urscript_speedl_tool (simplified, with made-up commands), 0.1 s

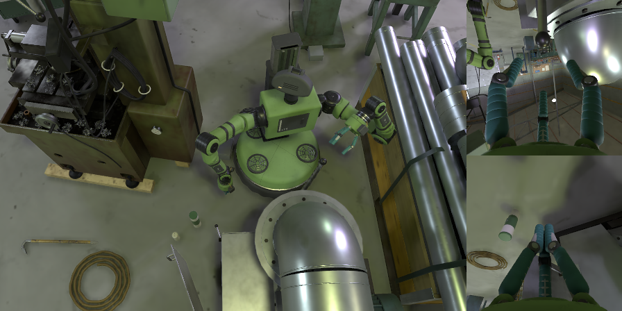R -99 1881 723, 0 100 -7, 98 1 18, 3. L 396 1322 711, -68 46 -58, 73 30 -62, 74. Camera 2234, -3 89 45, 100 3 0

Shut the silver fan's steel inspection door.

right: speedl(in_tool([0.005, 0.001, 0.077, 0.00, 0.00, 0.00]), a=5)
right: rq_move(239)
left: speedl(in_tool([0.064, 0.022, 0.037, 0.00, 0.00, 0.00]), a=5)
left: rq_move(70)
